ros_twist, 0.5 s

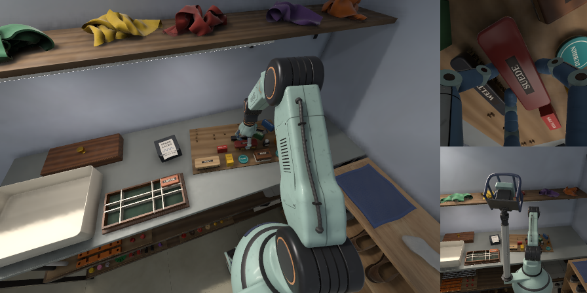R 536 -131 59, 1 1 -100, -36 93 0, 45, tips 0 -29 145, 34 19 146, -23 8 144. Base. Head -19 53. Camera 39 186 765, 57 -19 -80, -32 -95 0

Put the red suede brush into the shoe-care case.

twist: {linear: {x: -0.021, y: 0.133, z: 0.090}, angular: {x: 0.00, y: -0.01, z: 0.02}}
gripper: {position: 0.029}
thumb: {thumb_x: 0.000, thumb_y: 0.000, thumb_z: 0.000}
index: {index_x: -0.001, index_y: -0.002, index_z: 0.000}
middle: {middle_x: 0.003, middle_y: 0.005, middle_z: 0.002}
cmd_vel: {linear: {x: 0.000, y: 0.000}, angular: {z: 0.000}}
head: {pan: 0.00, tilt: 0.00}
